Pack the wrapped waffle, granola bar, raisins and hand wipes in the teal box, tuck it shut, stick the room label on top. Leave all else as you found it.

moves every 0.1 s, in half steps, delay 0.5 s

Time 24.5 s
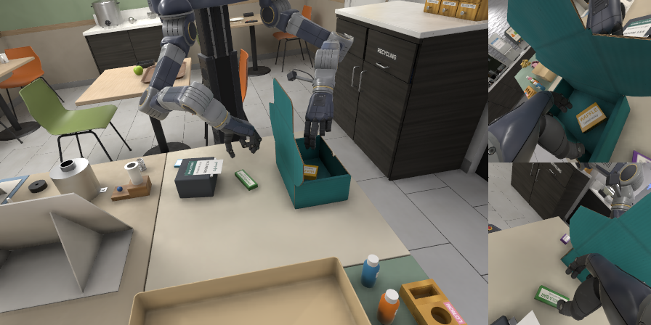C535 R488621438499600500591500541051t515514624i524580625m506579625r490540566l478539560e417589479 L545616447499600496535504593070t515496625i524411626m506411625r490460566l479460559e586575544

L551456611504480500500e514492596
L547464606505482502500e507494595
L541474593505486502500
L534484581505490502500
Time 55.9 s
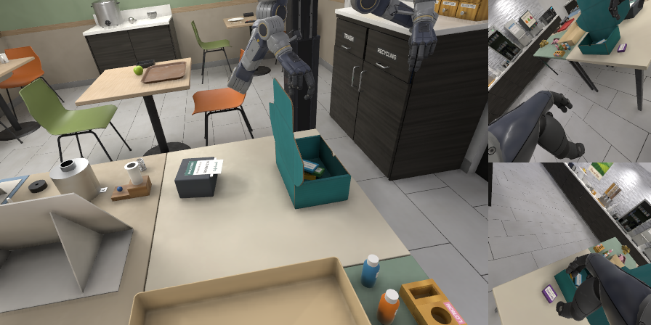C535 R541595488500600495564496423057t515511624i524582626m506583625r490541566l478539559e487600549 L650592520499600500530500595070t515496625i524411626m506411625r490460566l479460559e697575602

R500500500
hold
B501503497
B503507492
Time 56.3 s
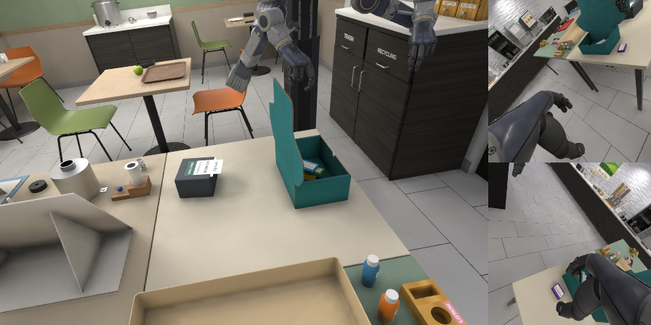C535 R542592496500600499567500426057t515511624i524582626m506583625r490541566l478539559e486598547 L650592520499600500530500595070t515496625i524411626m506411625r490460566l479460559e697575602

B505512486
B507517480
B510522474
B512527468
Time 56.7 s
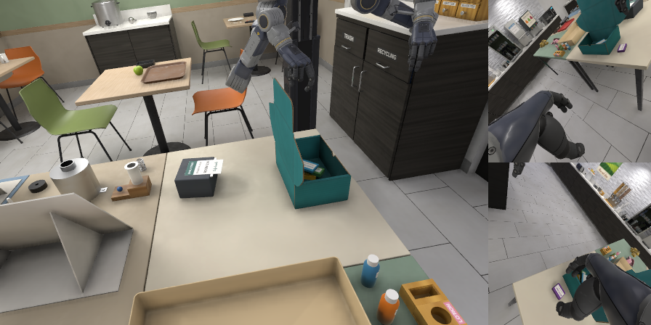C535 R542592496500600500567500426057t515511624i524582626m506583625r490541566l478539559e486598547 L650592520499600500530500595070t515496625i524411626m506411625r490460566l479460559e697575602

B514531463
B516535458
B518539453
B520544448
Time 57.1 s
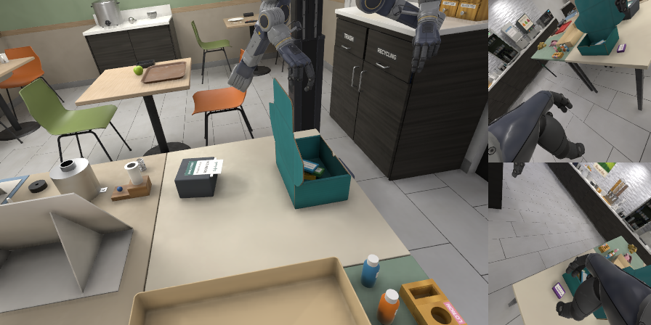C535 R542592496500600500564500423057t515511624i524582626m506583625r490541566l478539559e488598550 L651592515500600500535500594070t515496625i524411626m506411625r490460566l479460559e702575596

B522547444
B524550440
B526553436
B527556432
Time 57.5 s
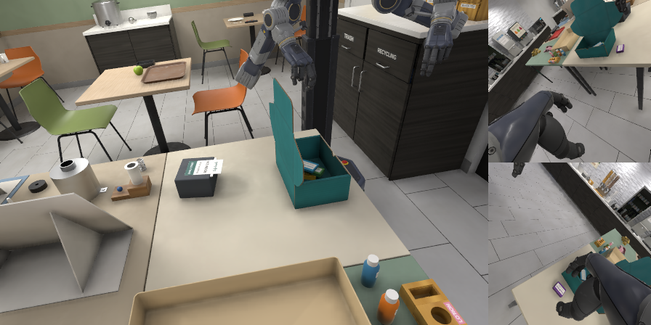C535 R544592497500600500555500417057t515511624i524582626m506583625r490541566l478539559e496598556 L654592504500600500544500590070t515496625i524411626m506411625r490460566l479460559e714575579

B528558429
B530560427
B531562425
B531564423
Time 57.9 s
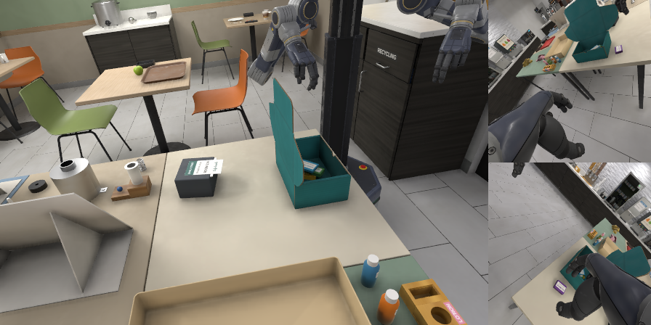C535 R548592498500600500538500408057t515511624i524582626m506583625r490541566l478539559e510598564 L657592484500600500561500580070t515496625i524411626m506411625r490460566l479460559e728575550

B532565422
B533566421
B533566420
B532565420
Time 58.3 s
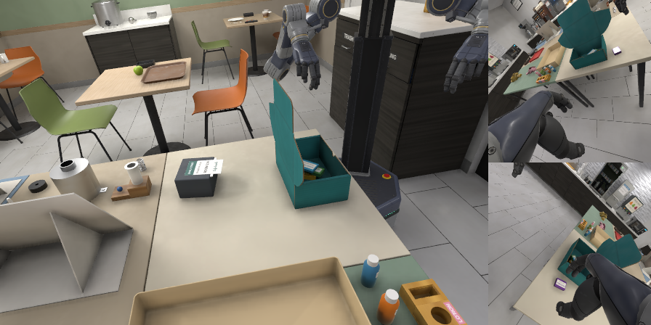C535 R551592498500600500517500401057t515511624i524582626m506583625r490541566l478539559e529598571 L655592461500600500576500564070t515496625i524411626m506411625r490460566l479460559e739575510

B532565420
B532565421
B532564423
B531562425
